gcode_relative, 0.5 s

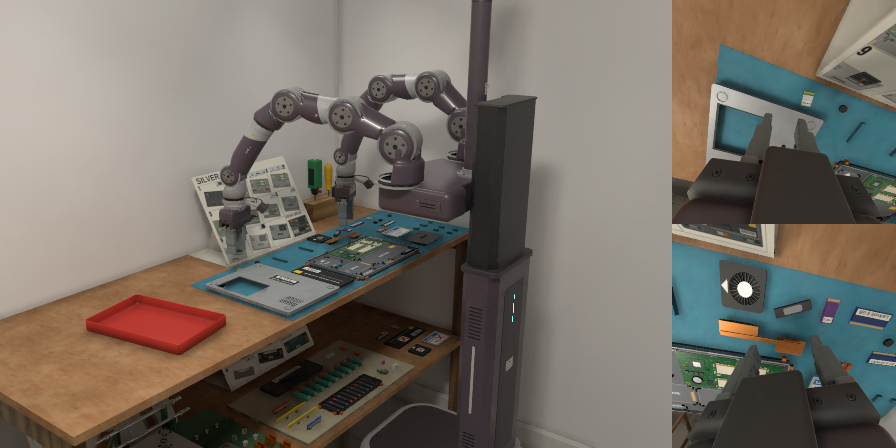R 480 -136 68, -2 0 -100, 36 -93 -1, 72. L 521 352 91, 1 0 -100, 15 -99 0, 34. Base. Camera -928 1764 785, 58 -76 -30, -80 -61 0

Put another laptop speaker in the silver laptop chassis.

T1 G91 G1 X39.2 Y-4.3 Z-14.5 A-0.1 B-0.1 C3.5 S71.8
